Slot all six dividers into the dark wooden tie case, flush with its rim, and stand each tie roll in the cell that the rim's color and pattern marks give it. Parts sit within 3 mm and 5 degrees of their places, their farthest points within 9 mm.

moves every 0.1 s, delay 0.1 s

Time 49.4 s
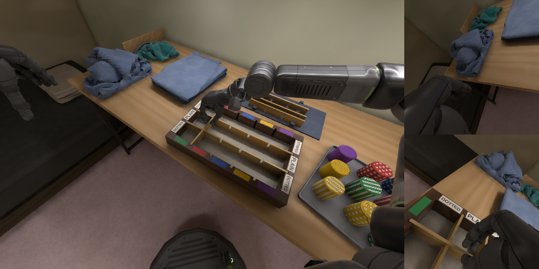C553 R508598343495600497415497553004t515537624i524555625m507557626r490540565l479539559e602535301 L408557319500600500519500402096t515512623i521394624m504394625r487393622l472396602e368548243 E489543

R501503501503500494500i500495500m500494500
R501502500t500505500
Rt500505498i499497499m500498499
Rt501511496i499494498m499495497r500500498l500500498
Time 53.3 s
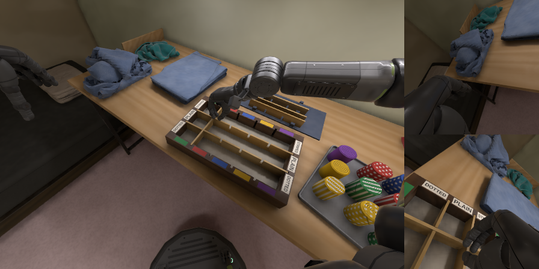C553 R519598348499600501428499569000t516541622i523556624m506555624r490540565l479539558e607534297 L408558319500600500519499402096t515512623i521394624m504394625r487393622l472396602e368548243 E489543

R537496517501522501500i500502501
R537496517501522501500m500504502r500500502l500500502
R537496517501522500500
R536496517501521500500
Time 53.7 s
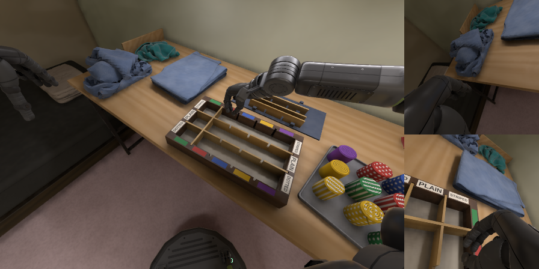C553 R531597354498600502448497585007t515536624i523558625m506558625r490540566l479539560e611535293 L408558319500600499519499402096t515512623i521394624m504394625r487393622l472396602e368548243 E489543

R536496517502521500500
R536496517502521500500e508501492
R537497517502522500500e506500492
R536496516501522500500e504499495
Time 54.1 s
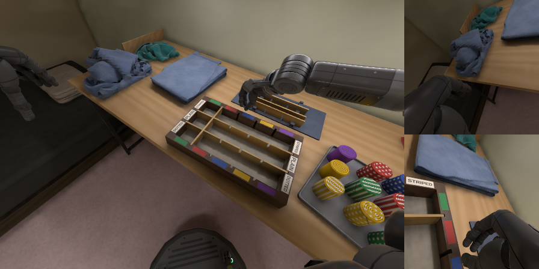C553 R545596361499600505473495596007t515536624i523558625m506558625r490540566l478539560e615536289 L408558319500600500519499402096t515512623i521394624m504394625r487393622l472396602e368548243 E489543

R536497516501522500500e503501497
R535495517501521500500e502501498
R536496517502522499500e500500500
R536496516502522499500e499499501
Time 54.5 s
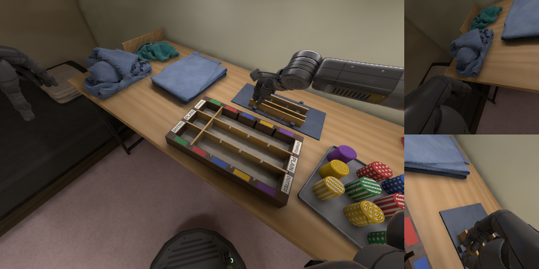C553 R560595369500600506505494600007t515536624i523558625m506558625r490540566l478539560e617536287 L408558319500600499519499402096t515512623i521394624m504394625r487393622l472396602e368548243 E489543

R536496517502522499500
R535496517501521500500
R535497517501521499500
R536497517501521499500
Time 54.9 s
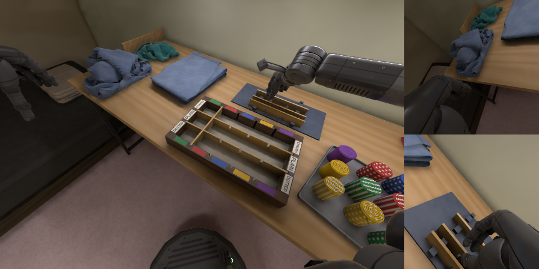C553 R574594376502600507533492594007t515536624i523558625m506558625r490540566l478539560e616536288 L408558319500600500519499402096t515512623i521394624m504394625r487393622l472396602e368548243 E489543

R538502518502521499500e493499508
R540507518502519499500e493501508
R535512516501513499500e495503506
R524513511500507499500
